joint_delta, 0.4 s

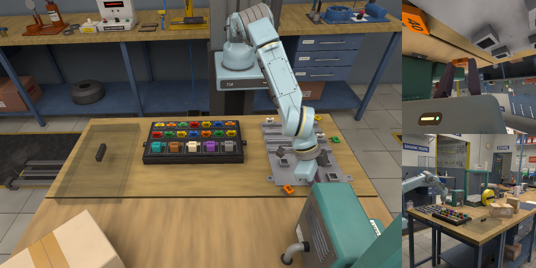R joints 3 65 20 64 -4 37 -68, 776 148 906, 31 38 -87, -83 55 -6, 26. Torso joints 585. Base. Camera 1219 -158 1485, -75 -3 -66, 0 100 -5

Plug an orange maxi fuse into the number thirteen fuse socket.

R575426538662466365407490 B500500500
